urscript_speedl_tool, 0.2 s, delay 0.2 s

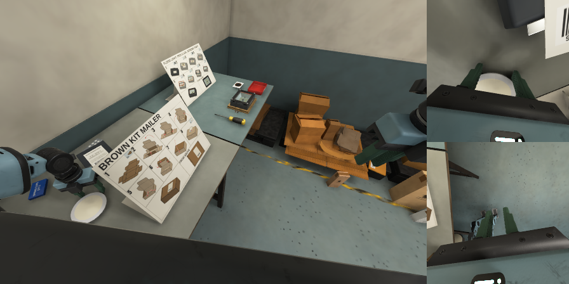R 346 282 211, 1 98 18, 99 1 -13, 24. L -490 603 290, 0 100 -1, 95 0 30, 65. Base. Head 8 47. Camera 1419, 0 73 68, 100 0 0

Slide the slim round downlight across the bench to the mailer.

speedl(in_tool([0.000, 0.000, 0.000, 0.00, 0.00, 0.00]), a=5) # right
rq_move(200) # right
speedl(in_tool([-0.144, -0.021, 0.000, -0.03, -0.02, -0.76]), a=5) # left
rq_move(105) # left
set_base([0.000, 0.000, 0.00])
set_head([0.00, 0.00])
